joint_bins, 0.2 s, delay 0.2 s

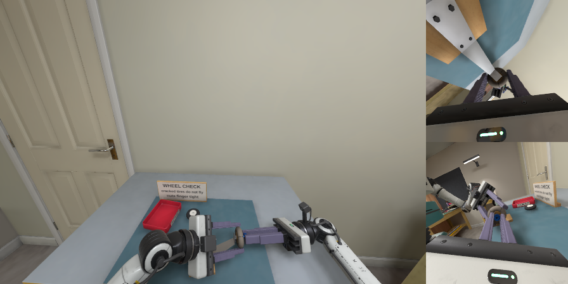R joints 13 30 1 78 -61 90 -61, 455 -190 92, 12 99 0, 89 -11 -45, 18. L joints 33 12 -49 103 -126 52 116, 460 -158 92, 26 -86 -44, 77 -9 63, 58. Torso joints 378. Base. Camera 161 -18 537, 92 -19 -35, -20 -98 0

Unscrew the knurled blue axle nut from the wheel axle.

129 120 139 129 117 136 49 19 128 128 128 128 128 128 128 94 127 128 128 128
